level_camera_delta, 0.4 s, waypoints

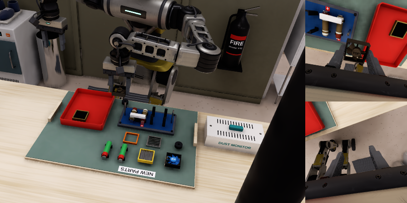R -353 591 1081, 0 100 0, -97 0 24, 60. L -69 646 885, 1 100 0, -99 1 14, 49. Camera 1614, 5 62 79, 100 -8 0

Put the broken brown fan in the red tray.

R500500500500500500500 L410516528500500501496
